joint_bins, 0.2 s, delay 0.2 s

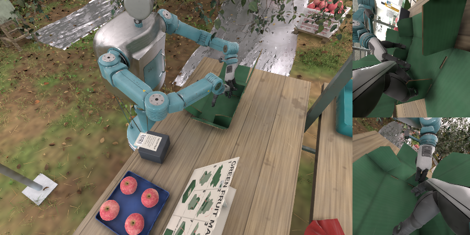R joints 92 23 -88 86 82 -51 -3, 559 5 63, 0 -1 -100, 41 91 -1, 96, tips 17 -9 123, 21 104 125, 1 105 126. L joints 61 36 -47 96 70 -61 -61, 603 130 60, 51 -1 -86, 3 100 0, 0, tips 14 -37 124, 19 -49 125, 5 -49 124. Torso joints 209. Base. Camera 698 -720 810, -32 54 -78, 89 44 -6

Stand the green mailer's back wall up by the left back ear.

124 141 129 166 118 131 139 254 128 128 128 128 128 128 128 128 128 128 128 128 128 128 128 128 0 128 128 129 128 123 131 128 128 128 128 128 128 128
